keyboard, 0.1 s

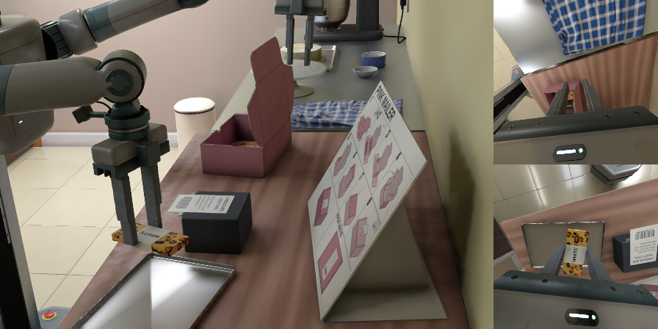R -203 499 962, 0 100 -1, 53 1 84, 50. L 112 414 1716, -8 99 -12, 94 4 -33, 36. Base. Camera 619, -2 38 93, 100 6 0

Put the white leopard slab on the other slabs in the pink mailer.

R> d5 r2 w26 q1 x3
